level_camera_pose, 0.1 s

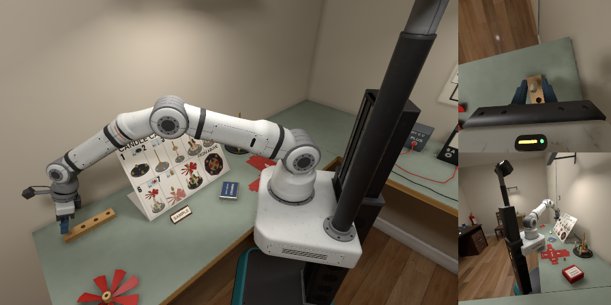R -560 663 514, -28 94 -20, -56 1 83, 30. Base. Camera 725, 0 58 82, 100 1 0
R360666379472594480444501583030 B500500500

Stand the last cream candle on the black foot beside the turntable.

R360666379472594480444501583010
